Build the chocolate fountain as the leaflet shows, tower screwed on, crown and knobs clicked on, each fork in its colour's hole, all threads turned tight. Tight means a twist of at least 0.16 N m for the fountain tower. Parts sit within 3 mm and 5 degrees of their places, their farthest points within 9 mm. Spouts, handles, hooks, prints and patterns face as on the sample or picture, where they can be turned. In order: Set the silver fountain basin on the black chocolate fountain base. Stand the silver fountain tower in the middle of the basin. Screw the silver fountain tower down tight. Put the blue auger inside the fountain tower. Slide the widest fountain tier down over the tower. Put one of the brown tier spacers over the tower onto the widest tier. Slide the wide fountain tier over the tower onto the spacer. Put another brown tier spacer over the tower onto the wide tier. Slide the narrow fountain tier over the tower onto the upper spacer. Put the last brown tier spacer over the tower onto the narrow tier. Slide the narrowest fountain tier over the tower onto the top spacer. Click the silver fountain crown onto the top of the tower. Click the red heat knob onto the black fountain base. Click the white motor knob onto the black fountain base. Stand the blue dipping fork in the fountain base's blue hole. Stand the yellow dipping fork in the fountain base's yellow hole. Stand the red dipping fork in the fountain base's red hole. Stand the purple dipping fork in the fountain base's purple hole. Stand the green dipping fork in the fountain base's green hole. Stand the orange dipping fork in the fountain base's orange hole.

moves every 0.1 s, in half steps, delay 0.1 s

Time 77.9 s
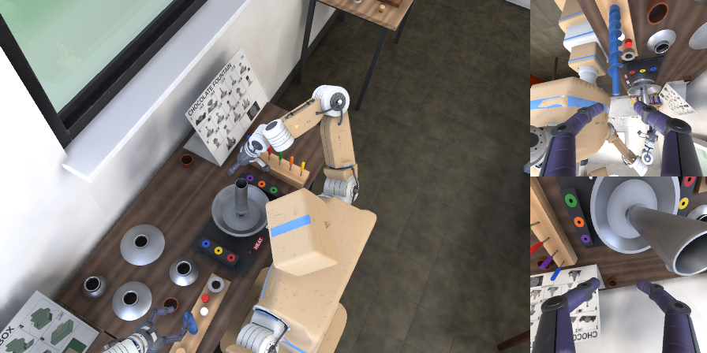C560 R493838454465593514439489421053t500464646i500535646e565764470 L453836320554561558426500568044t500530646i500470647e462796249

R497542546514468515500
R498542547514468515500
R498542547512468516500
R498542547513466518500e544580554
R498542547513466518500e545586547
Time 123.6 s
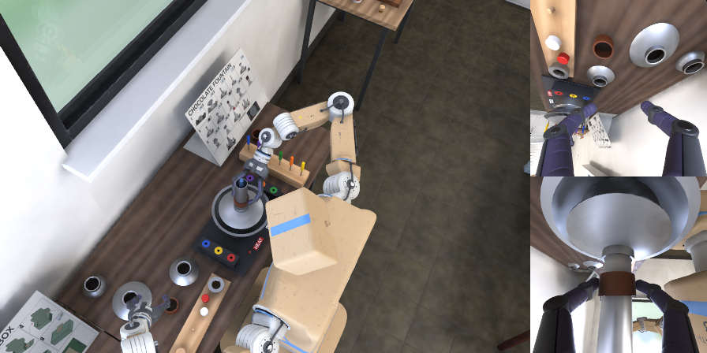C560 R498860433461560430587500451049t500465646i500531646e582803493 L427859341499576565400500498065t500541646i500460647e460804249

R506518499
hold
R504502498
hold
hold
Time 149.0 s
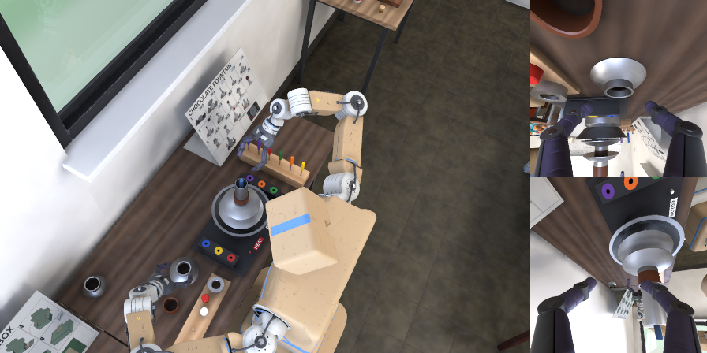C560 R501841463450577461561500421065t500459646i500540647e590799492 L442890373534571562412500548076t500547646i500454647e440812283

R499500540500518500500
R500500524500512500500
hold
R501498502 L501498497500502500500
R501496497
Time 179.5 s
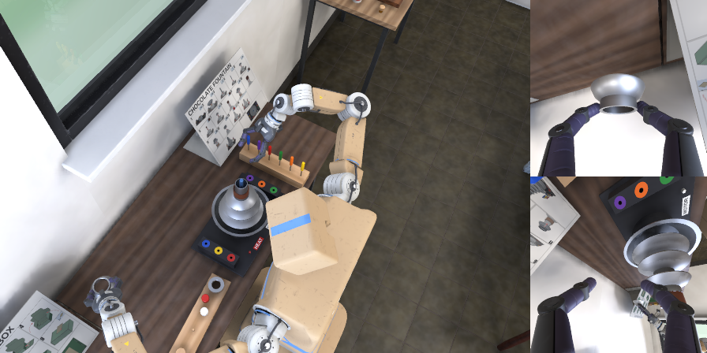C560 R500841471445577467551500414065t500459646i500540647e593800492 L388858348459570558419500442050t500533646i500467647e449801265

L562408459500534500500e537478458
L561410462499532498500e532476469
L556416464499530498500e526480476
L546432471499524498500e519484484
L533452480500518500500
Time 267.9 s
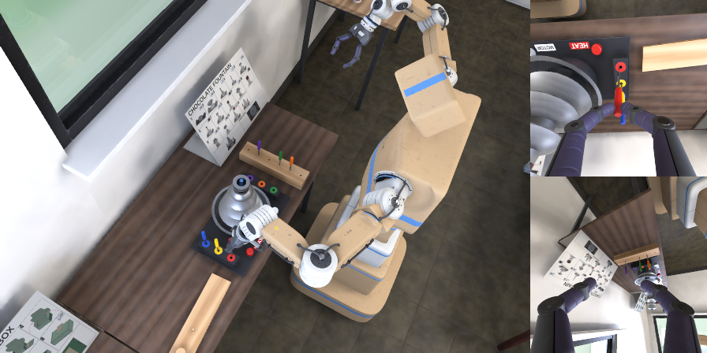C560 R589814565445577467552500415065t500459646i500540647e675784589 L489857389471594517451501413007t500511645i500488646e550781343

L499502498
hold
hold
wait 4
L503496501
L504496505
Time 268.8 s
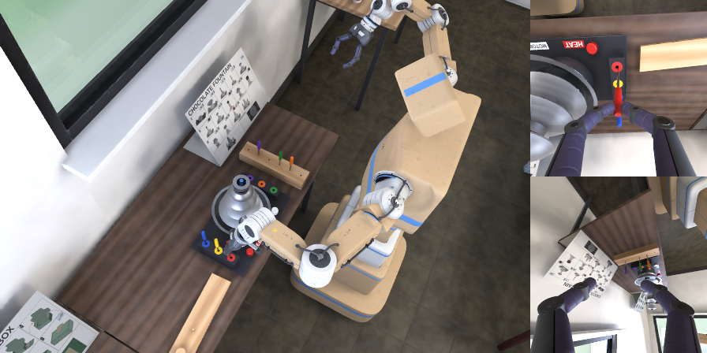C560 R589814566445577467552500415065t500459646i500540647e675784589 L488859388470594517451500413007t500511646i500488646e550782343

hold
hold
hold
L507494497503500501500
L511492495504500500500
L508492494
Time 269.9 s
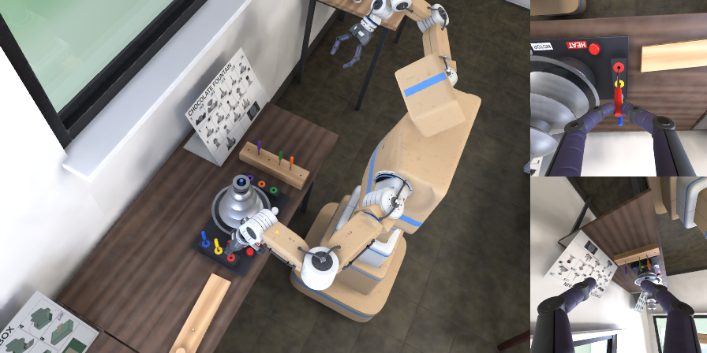C560 R589814566445577467552500415065t500459646i500540647e675784589 L489858388470594518451502413007t500511646i500488646e551782342

hold
L505498497502500504500
L506498495
L505500496502500504500
L504500498
L503504501
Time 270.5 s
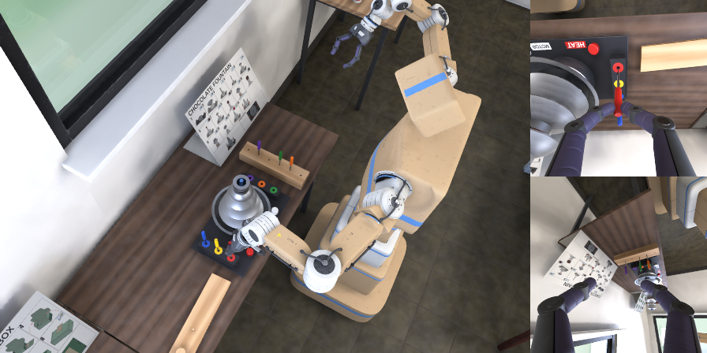C560 R589814565445577467552500415065t500459646i500540647e675784589 L490858387468593519451501413007t500511646i500488646e553783340

L503508501
hold
hold
L502496499
hold
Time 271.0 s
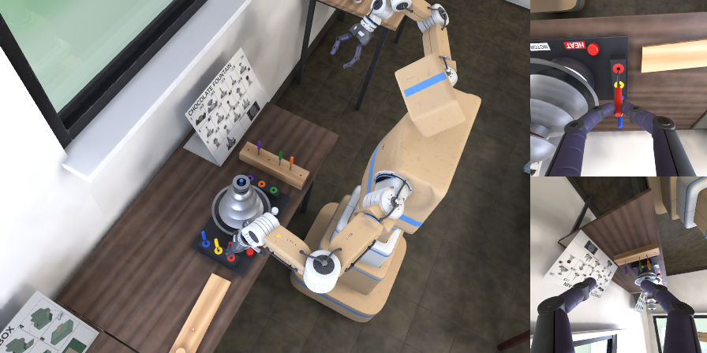C560 R589814565445577467552500415065t500459646i500540647e675784589 L490860387468593519451501413007t500511646i500488646e553784340

hold
L502504499
L500510500
L500518500499500498500
L500526500
L501528502
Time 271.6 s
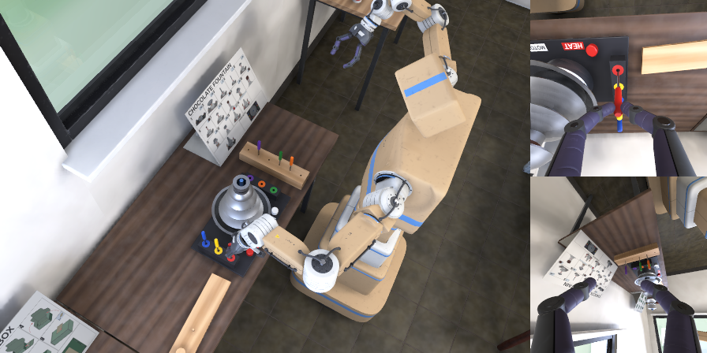C560 R589814566445577467552500415065t500459646i500540647e675784589 L489862387468593519451501413007t500511646i500488646e552784340

L500526500
L502520499
L502514499
L503508501
L503502501
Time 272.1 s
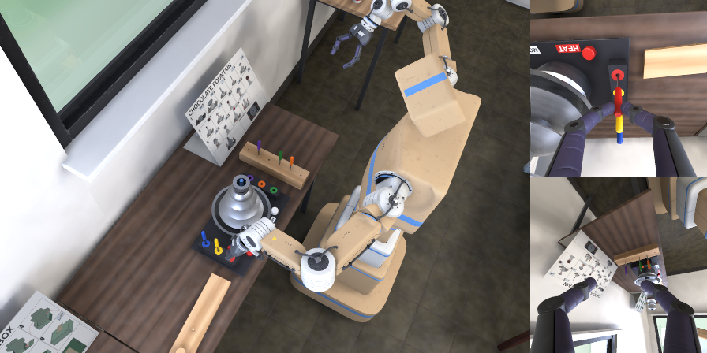C560 R589814566445577467552500415065t500459646i500540647e675784589 L489869387469593519451501413007t500511646i500488646e551786342

hold
hold
L502498499
hold
hold
Lt500502500i500497500
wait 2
Lt500502500i500497500
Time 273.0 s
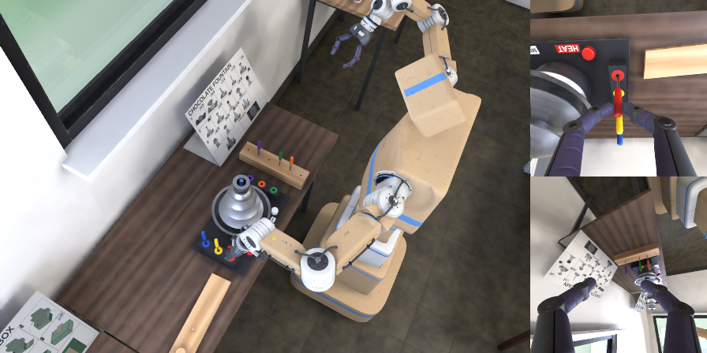C560 R589814566445577467552500415065t500459646i500540647e675784589 L489870387469593519451501413011t500513646i500485646e551786342

Lt500503500i500497500
Lt500503500
hold
Lt500501500
hold
hold
Lt500504500i500498500
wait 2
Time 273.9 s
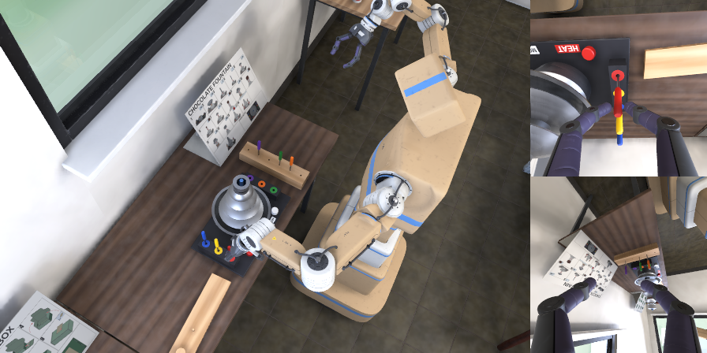C560 R589814566445577467552500415065t500459646i500540647e675784589 L489870387469593519451501413019t500517646i500482646e551786342

hold
hold
hold
L506484499t500508500i500492500
L510466497
L518438500500502500500
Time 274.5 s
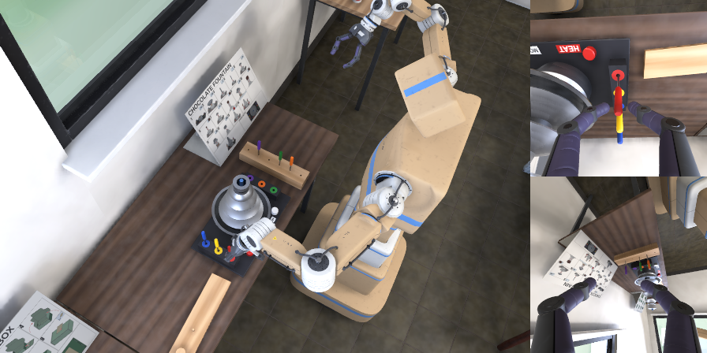C560 R589814566445577467552500415065t500459646i500540647e675784589 L489868387469593519451501413031t500524646i500477647e551786341

L529420510500506500500
L546422536498510501500
L560434560497512499500
L566446577499514498500
L563452585499514498500
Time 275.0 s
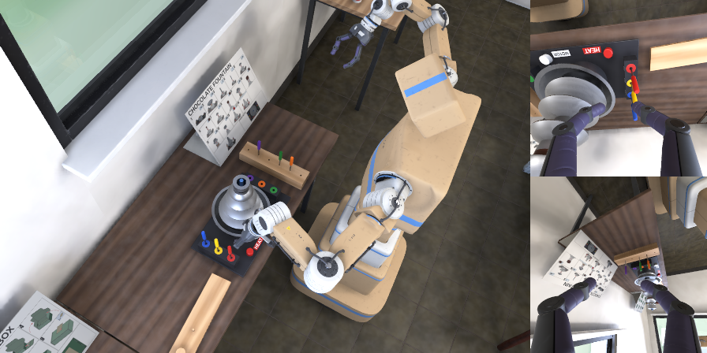C560 R589814565445577467552500415065t500459646i500540647e675784589 L498853394469593520446500416039t500528646i500473647e553783339

L558454590499512498500
L554454594499512498500e462450554
L551454597501514497500e464440564
L543456599501514497500e468430573
L538468602499514498500e470430585
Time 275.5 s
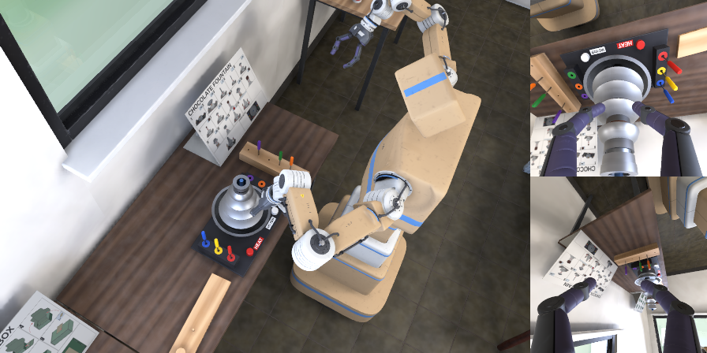C560 R589815566445577467552500415065t500459646i500540647e675784589 L513840419472593523436500423039t500528646i500473647e546772350

L531482607500514500500e470444594
L523504604502512499500e469470597
L518524602502512499500
L513536605502514499500
L507540603500514500500
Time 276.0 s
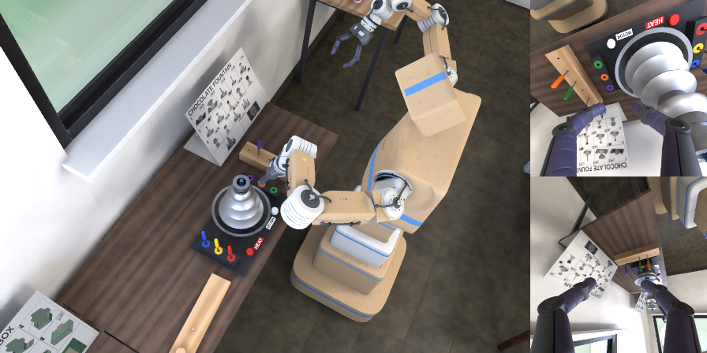C560 R589815566445577467552500415065t500459646i500540647e675784589 L520840447476594525428500431039t500528646i500473647e538760375

L501542604500514500500
L497542604502512499500
L492542599503512501500
L489542598503512501500
L485542603501514502500
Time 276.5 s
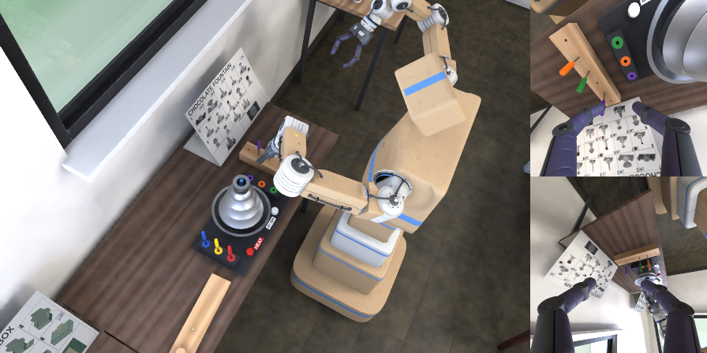C560 R589815566445577467552500414065t500459646i500540647e675784589 L520852474479594527420500440039t500528646i500473647e534766402

L481540600501512502500
L480536587501512502500
L482530569503510501500
L487520546
L491512528503504501500
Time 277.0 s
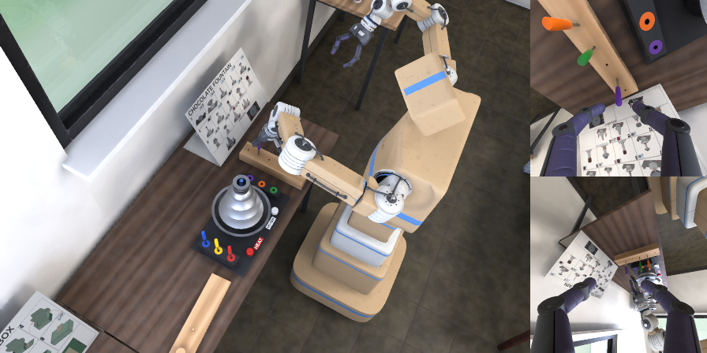C560 R589815566445577467552500414065t500459646i500540647e675784589 L516862497483594529415500448039t500528646i500473647e538776425

L494504510501502502500
hold
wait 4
L503496496
hold
hold
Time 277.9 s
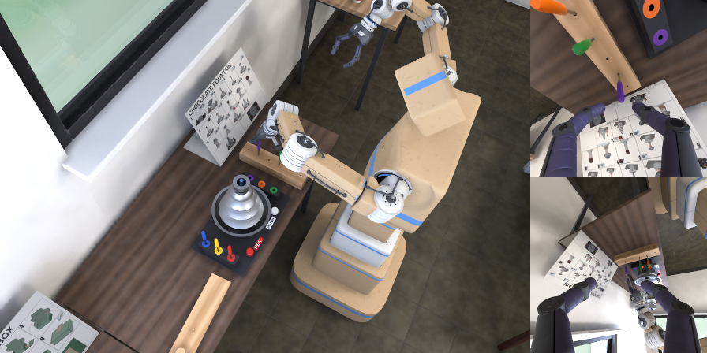C560 R589815566445577466552500415065t500459646i500540647e675784589 L515863500482594529414500449039t500528646i500473647e540778429

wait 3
L501500493
hold
L499498494
hold
hold
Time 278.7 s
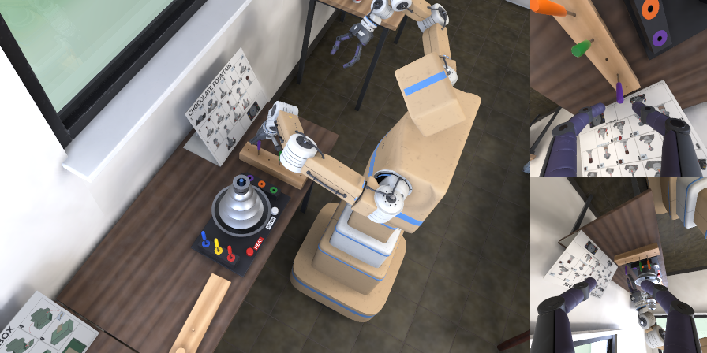C560 R589815566445577466552500415065t500459646i500540647e675784589 L515863500482594529414500449039t500528646i500473647e540778429

L501504497t500497500i500503500
L498512501t500496500i500505500
L495522503t500496500
L493528503t500496500i500505500
L493530503t500496500i500505500
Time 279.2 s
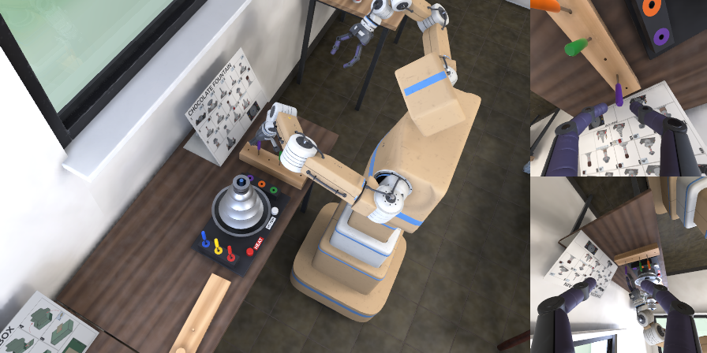C560 R589815566445577466552500415065t500459646i500540647e675784589 L514866501483594529414500449031t500524646i500477646e540780430

L495526503t500496500i500505500
L496518502t500496500i500505500
L497512499t500496500i500505500
Lt500496500i500505500
L501500497t500496500i500505500
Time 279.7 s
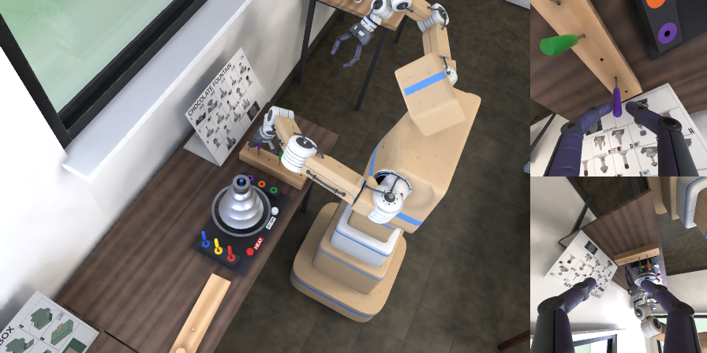C560 R589815566445577466552500415065t500459646i500540647e675784589 L512872502483594529414500449017t500518646i500484647e541785433

Lt500496500i500502500
Lt500496501i500499500
Lt500496501i500499500
Lt500500499i500502499
Lt500498498i500509497
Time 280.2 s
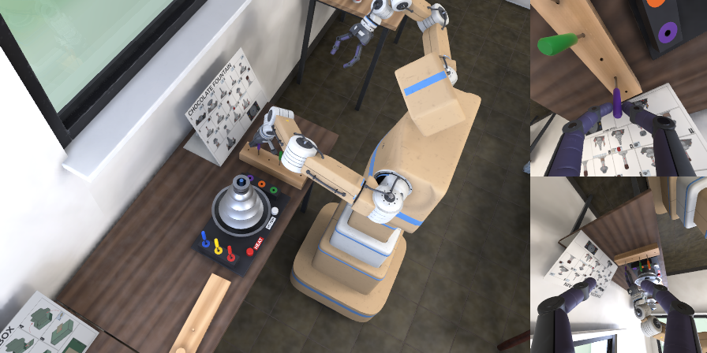C560 R589815566445577466552500415065t500459646i500540647e675784589 L512872502482594529414500449011t500512647i500484647e541785433

L503496496t500497498i500510497
L501488497i500508498
L500478496i500506498
L500466496
L502458495
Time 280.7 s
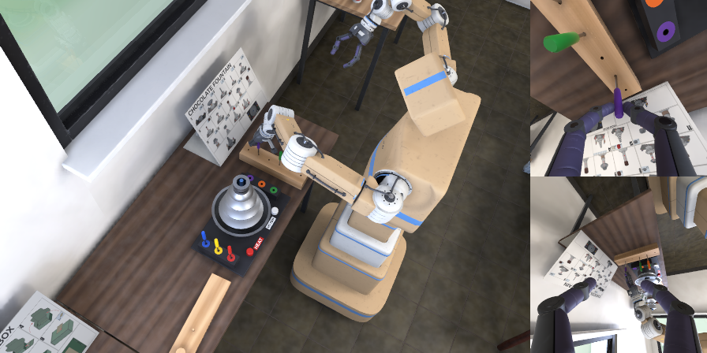C560 R589815566445577466552500415065t500459646i500540647e675784589 L512870502482594529414500449009t500513646i500487646e541784432

L502448495500496500500
L501442493500492500500
L498444483500482500500e504464494
L495454467500472500500e499466485
L489474445500464500500
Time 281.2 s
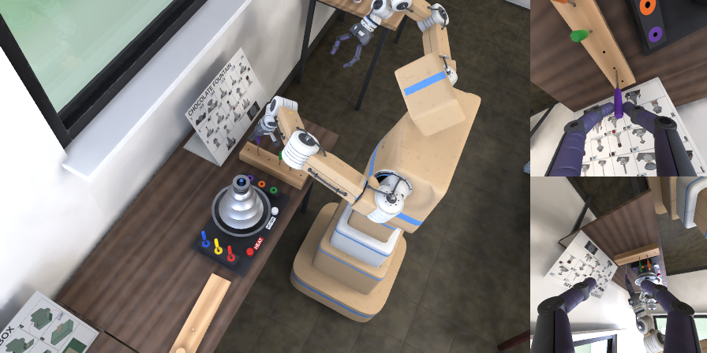C560 R589815566445577466552500415065t500459646i500540647e675784589 L512857500480594528419500441009t500513646i500487646e541776430

L483494428500464500500
L482508420499466498500
L481512418499466498500
L484510425500468500500
L486508438500474500500
